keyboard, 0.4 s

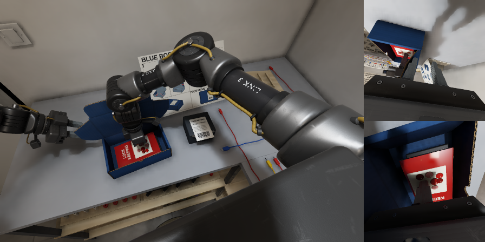R -175 616 350, 0 100 0, 40 0 -92, 0. L -371 537 357, 64 71 28, -40 0 92, 35. Base. Camera 669, 0 80 60, 100 0 0

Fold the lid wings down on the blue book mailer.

R> d1 w1 L> d39 r33 w2
